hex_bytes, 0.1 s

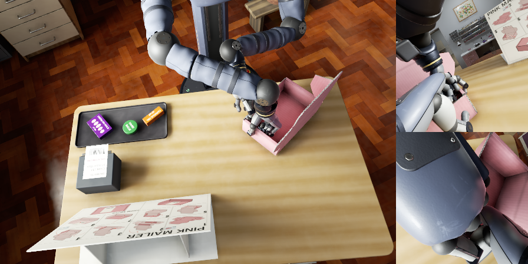R 95 912 434, -43 81 -40, 70 58 41, 3, tips 16 33 107, 19 58 104, 6 45 63, -10 43 56, -22 42 51. L 63 878 489, 4 85 -52, -39 49 78, 30, tips 16 -16 107, 16 -78 107, 7 -43 75, -10 -40 66, -22 -39 59. Camera 943, -9 89 44, 99 10 0

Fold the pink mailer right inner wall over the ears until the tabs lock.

7FB7FE7FF7F97DD7D3FFF80080080080080080080080080080080080080080080081A7FC8118437D9795B06800800800800800800800800800800800800800800800
